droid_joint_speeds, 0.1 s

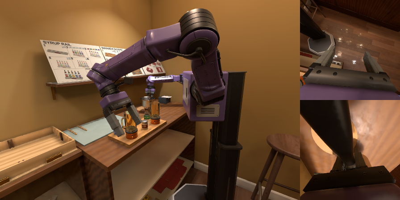R joints 85 96 93 99 -50 -101 -45, 420 -516 102, 6 15 -99, -98 19 -3, 29. L joints 160 47 14 104 -5 -132 46, 372 403 235, -51 22 -83, 40 92 0, 88. Torso joints 754. Base. Camera 241 820 428, 13 -96 -23, -99 -12 -4

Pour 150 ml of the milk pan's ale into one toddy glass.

[0.16, -0.09, 0.13, 0.39, 0.24, -0.32, 0.20, 1.00, 0.01, 0.00, 0.00, 0.01, 0.00, 0.00, 0.00, 0.06, 0.000, 0.000, 0.000, 0.00]
